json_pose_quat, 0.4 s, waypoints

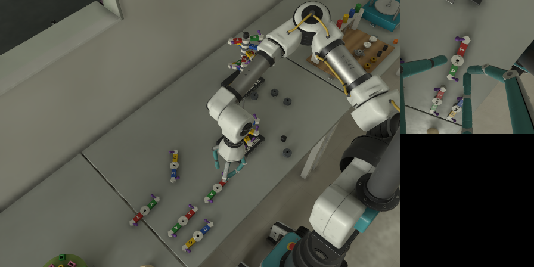R 384 62 863, 0 12 -99, -100 5 1, 27, tips 0 -47 199, 6 3 200, -6 3 199. Base. Camera 35 449 1936, 42 -35 -84, -70 -71 -6
{"arm": {"position": [0.384, 0.062, 0.863], "rotation": [0.042, -0.686, 0.725, 0.045], "gripper": 0.027, "thumb": [0.000, -0.047, 0.199], "index": [0.006, 0.003, 0.200], "middle": [-0.006, 0.003, 0.199]}, "base": [0.000, 0.000, 0.000]}

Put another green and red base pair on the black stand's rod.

{"arm": {"position": [0.386, 0.088, 0.800], "rotation": [0.035, -0.725, 0.687, 0.038], "index": [0.006, 0.003, 0.199], "middle": [-0.006, 0.003, 0.200]}}
